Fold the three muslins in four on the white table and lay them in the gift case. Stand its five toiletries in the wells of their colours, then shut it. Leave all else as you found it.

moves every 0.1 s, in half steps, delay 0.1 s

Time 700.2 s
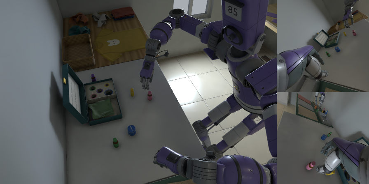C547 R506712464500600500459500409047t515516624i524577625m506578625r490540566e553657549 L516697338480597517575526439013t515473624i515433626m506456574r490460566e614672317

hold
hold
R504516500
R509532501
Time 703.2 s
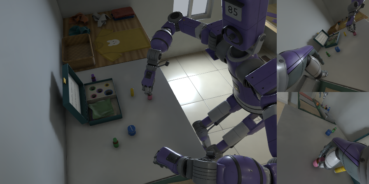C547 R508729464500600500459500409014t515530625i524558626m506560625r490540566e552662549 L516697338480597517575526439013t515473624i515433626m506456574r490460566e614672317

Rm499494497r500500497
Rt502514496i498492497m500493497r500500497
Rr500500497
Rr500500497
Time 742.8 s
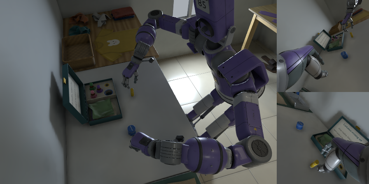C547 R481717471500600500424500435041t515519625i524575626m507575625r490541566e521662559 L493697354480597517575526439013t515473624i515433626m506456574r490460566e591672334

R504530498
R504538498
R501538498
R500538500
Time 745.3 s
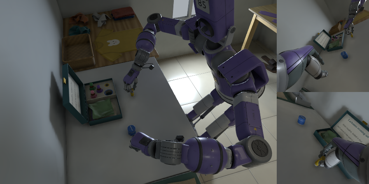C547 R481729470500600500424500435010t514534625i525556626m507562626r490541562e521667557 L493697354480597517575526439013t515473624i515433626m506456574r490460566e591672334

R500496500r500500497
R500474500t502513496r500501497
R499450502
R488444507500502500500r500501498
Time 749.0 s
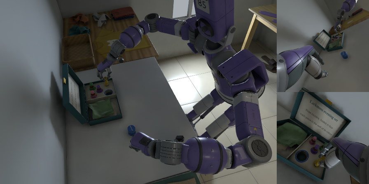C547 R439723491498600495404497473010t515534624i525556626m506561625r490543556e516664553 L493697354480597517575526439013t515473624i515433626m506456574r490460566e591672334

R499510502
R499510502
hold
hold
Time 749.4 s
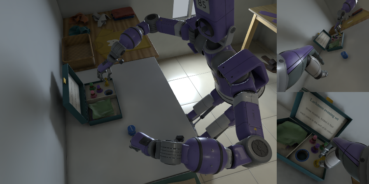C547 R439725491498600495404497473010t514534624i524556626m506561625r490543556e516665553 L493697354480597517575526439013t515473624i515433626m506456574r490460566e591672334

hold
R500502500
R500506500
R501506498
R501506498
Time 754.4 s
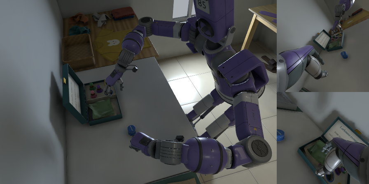C547 R459715451500600500418500443063t515508625i523585625m506586625r490541566e506662537 L493697354480597517575526439013t515473624i515433626m506456574r490460566e591672334

R534502425500484500500
R534502425500484500500
R534502425500484500500e483498446
R536502423500484500500
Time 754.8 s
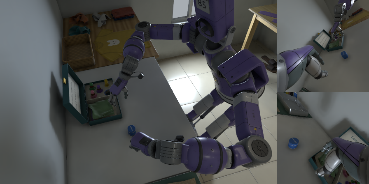C547 R467715434500600500425500434063t515508625i523585625m506586625r490541566e501663526 L493697354480597517575526439013t515473624i515433626m506456574r490460566e591672334

R533502426500486500500
R534502425498484499500
R532504428497484501500
R534508429499486502500e496502440
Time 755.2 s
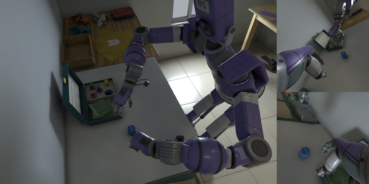C547 R475716417500600500434500425063t515508625i523585625m506586625r490541566e498664513 L493697354480597517575526439013t515473624i515433626m506456574r490460566e591672334

R535518432500488500500
R530528439500490500500
R521522461
hold
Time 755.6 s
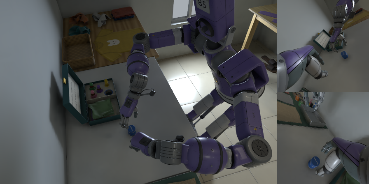C547 R482720403500600501440501420063t515508625i523585625m506586625r490541566e498666499 L493697354480597517575526439013t515473624i515433626m506456574r490460566e591671334

R500500500
hold
hold
R498516499
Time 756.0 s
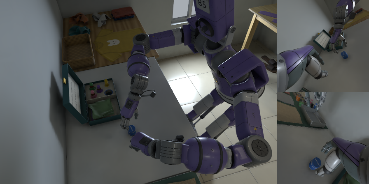C547 R482720403500600500440500420063t515508625i523585625m506586625r490541566e498667498 L493697354480597517575526439013t515473624i515433626m506456574r490460566e591671334

R497530501
R499538502
R500538500
R500536500
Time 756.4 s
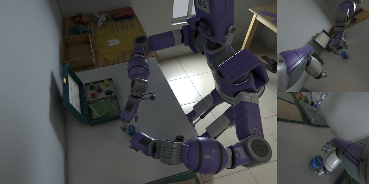C547 R481727403500600500440500420063t515508625i523585625m506586625r490541566e499670498 L493697354480597517575526439013t515473624i515433626m506456574r490460566e591671334

R500534500e503512499
R500520500
hold
hold
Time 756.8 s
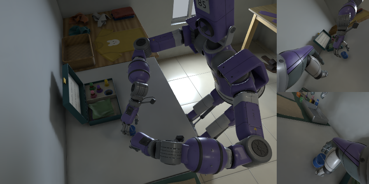C547 R481733403500600500440500420063t515508625i523585625m506586625r490541566e499673497 L493697354480597517575526439013t515473624i515433626m506456574r490460566e591671334

hold
Rt500504500i500494500m500495500
hold
Rt500504500i500495500m500495500
Rt500503500i500495500m500495500
Rt500504500i500495500m500495500
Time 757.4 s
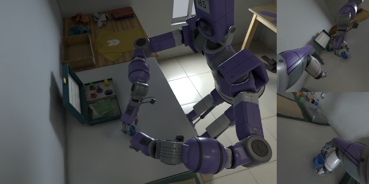C547 R481732403500600500440500420054t515511625i523579625m506581626r490541566e499673497 L493697354480597517575526439013t515473624i515433626m506456574r490460566e591671334

Ri500495500m500495500
Rt500504500i500495500m500495500
Rt500505500i500496500m500495500
Ri500496500m500495500
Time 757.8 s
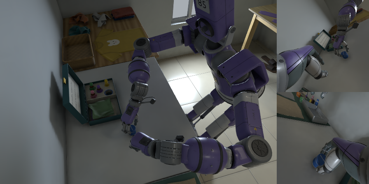C547 R481732403500600500440500420044t515515625i523573625m506574626r490541566e499673497 L493697354480597517575526439013t515473624i515433626m506456574r490460566e591671334

Rt500505500i500495500m500495500
Rt500501500m500499500
Rt500506499i500499500m500498499
Rt501512498i500497499m500496498r500500497
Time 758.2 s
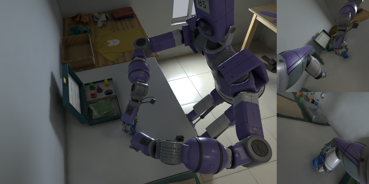C547 R481732403500600500440500420038t515517625i524569626m506571626r490541566e499673497 L493697354480597517575526439013t515473624i515433626m506456574r490460566e591671334

Rt501517496i499495498m500493497
Rt501515497i499494498r500500497
Rt501515497i499492499m500491498r500500497
Ri499492499
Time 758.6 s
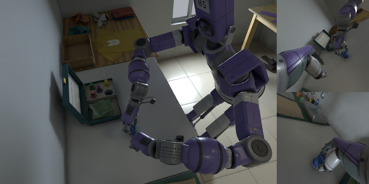C547 R481733403500600500440500420035t516520624i524570625m506570625r490541562e499673497 L493697354480597517575526439013t515473624i515433626m506456574r490460566e591671334

Rr500500497
hold
R500494500t500515497r500501497
R500480500
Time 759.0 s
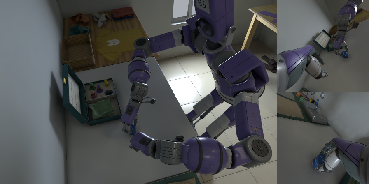C547 R481732403500600500440500420035t516520624i524570626m506570626r490541559e499673497 L493697354480597517575526439013t515473624i515433626m506456574r490460566e591671334

R500468500
R500464500r500501498
R500472500
R500486500
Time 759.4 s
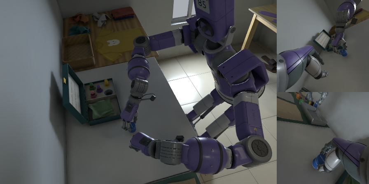C547 R481726403500600500440500420035t515520624i524570626m506570626r490542556e499670498 L493697354480597517575526439013t515473624i515433626m506456574r490460566e591671334

hold
hold
hold
R491478521
R485458542
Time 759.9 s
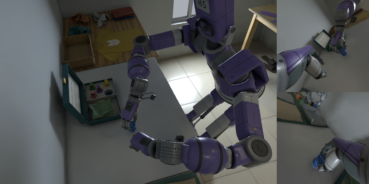C547 R481725403500600500440500420035t515520624i524570626m506570626r490542556e499669498 L493697354480597517575526439013t515473624i515433626m506456574r490460566e591671334

R481460552e496472550
R481476552e499478549
R478488552
R474494555
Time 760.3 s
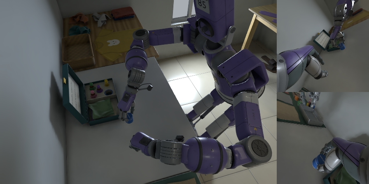C547 R478718413500600500440500420035t515520624i524570626m506570626r490542556e498665508 L493697354480597517575526439013t515473624i515433626m506456574r490460566e591672334

R475496558
R474498559
R471500560
R468500560e512490548
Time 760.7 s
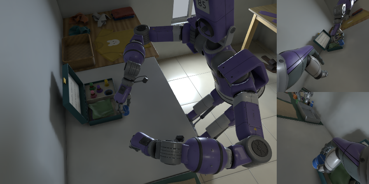C547 R472717426500600500440500420035t515520624i524570626m506570626r490542556e500664519 L493697354480597517575526439013t515473624i515433626m506456574r490460566e591672334

R468498560
R468498560
R468500560
R465500561
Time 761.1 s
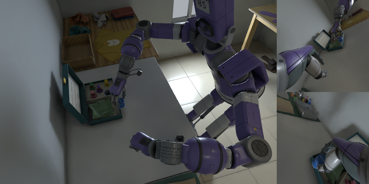C547 R465716439500600500440500420035t515520624i524570626m506570626r490542556e503663530 L493697354480597517575526439013t515473624i515433626m506456574r490460566e591672334

R465500561
R465500561
R464498560
R464498560e513492525
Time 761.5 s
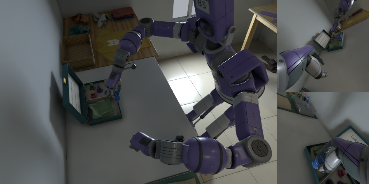C547 R458717452500600500440500420035t515520624i524570626m506570626r490542556e506663538 L493697354480597517575526439013t515473624i515433626m506456574r490460566e591672334

R465500558
R463500557
R460506558
R459514557
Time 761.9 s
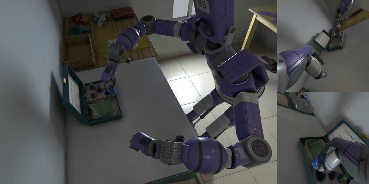C547 R449716465500600500440500420035t515520624i524570626m506570626r490542556e509663543 L493697354480597517575526439013t515473624i515433626m506456574r490460566e591672334

R471530541
R485538519
R494528506
R499508502
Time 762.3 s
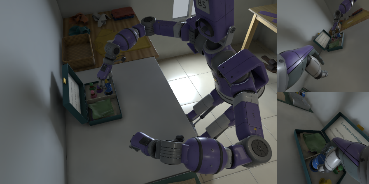C547 R443722474500600500440500420035t515520624i524570626m506570626r490542556e510666544 L493697354480597517575526439013t515473624i515433626m506456574r490460566e591672334

hold
hold
hold
R500504500
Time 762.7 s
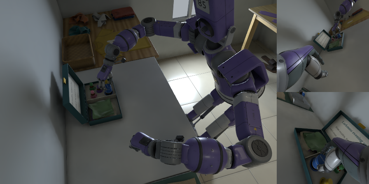C547 R443723474500600500440500420035t515520624i524570626m506570626r490542556e510666544 L493697354480597517575526439013t515473624i515433626m506456574r490460566e591672334

R500508500
R498508499
R499508497
R501508498
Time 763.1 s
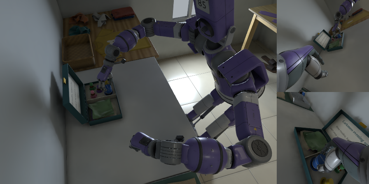C547 R443725474500600500440500420035t515520624i524570626m506570626r490542556e510667544 L493697354480597517575526439013t515473624i515433626m506456574r490460566e591672334

R500508500
R500508500
R500508500
R500508500
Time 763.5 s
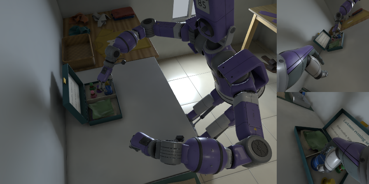C547 R443727474500600500440500420035t515520624i524570626m506570626r490542556e510668544 L493697354480597517575526439013t515473624i515433626m506456574r490460566e591672334

R500508500
R500508500
R500508500
Re498494499
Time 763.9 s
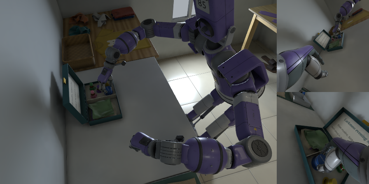C547 R443729474500600500440500420035t515520624i524570626m506570626r490542556e510669543 L493697354480597517575526439013t515473624i515433626m506456574r490460566e591672334

hold
hold
Rt502515498i499491498m500491497r500501500
hold
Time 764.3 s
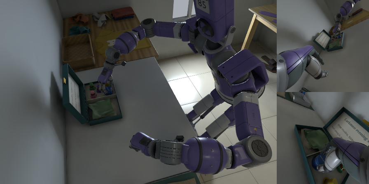C547 R443729474500600500440500420035t515520624i524570626m506570626r490543556e510668543 L493697354480597517575526439013t515473624i515433626m506456574r490460566e591672334

hold
R500502500
R500506500
R500508500
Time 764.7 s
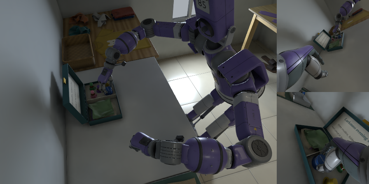C547 R443729474500600500440500420035t516519625i524569625m506569625r490543556e510668543 L493697354480597517575526439013t515473624i515433626m506456574r490460566e591672334

R500508500
R500508500
R500506500t500516497i499492498
hold
